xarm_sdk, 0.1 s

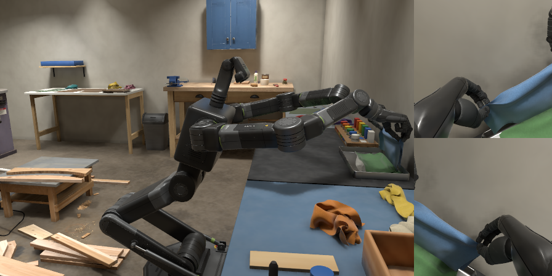R 811 -108 145, 38 8 -92, 92 5 39, 0, tips 17 44 122, 24 57 125, 5 53 125, -10 43 56, -22 42 51. L 802 98 144, 42 -4 -91, -91 -3 -42, 0, tips 17 -43 122, 24 -59 125, 6 -57 125, -10 -42 56, -22 -42 51. Base. Camera 379 -1465 459, -20 95 -24, 98 21 -2
right.set_servo_cartesian([811.4, -108.0, 144.5, 157.2, -3.2, 94.2])
right.set_gripper_position(0)
right.move_thumb(16.7, 44.2, 122.3)
right.move_index(23.7, 56.7, 125.2)
right.move_middle(5.4, 53.4, 124.5)
right.move_ring(-10.0, 43.1, 55.7)
right.move_little(-21.8, 42.0, 50.6)
left.set_servo_cartesian([801.9, 98.3, 144.1, -155.2, -2.9, -89.6])
left.set_gripper_position(2)
left.move_thumb(17.0, -42.7, 122.1)
left.move_index(23.7, -58.6, 125.2)
left.move_middle(6.1, -57.3, 124.6)
left.move_ring(-9.9, -42.5, 56.2)
left.move_little(-21.8, -41.7, 51.1)
base.move(0.0, 0.0, 0.0)

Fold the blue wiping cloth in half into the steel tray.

right.set_servo_cartesian([803.9, -107.7, 129.0, 159.3, -3.4, 95.1])
right.move_thumb(17.5, 60.1, 115.2)
right.move_index(21.4, 45.7, 121.0)
right.move_middle(5.5, 45.7, 120.3)
right.move_ring(-10.1, 43.4, 55.6)
right.move_little(-21.2, 41.4, 51.2)
left.set_servo_cartesian([790.9, 98.8, 128.8, -154.8, -2.8, -88.6])
left.set_gripper_position(0)
left.move_thumb(17.9, -57.9, 115.6)
left.move_index(21.8, -47.9, 121.2)
left.move_middle(5.9, -48.8, 120.2)
left.move_ring(-10.0, -42.7, 56.1)
left.move_little(-21.4, -41.6, 51.4)
base.move(0.0, 0.1, 0.0)
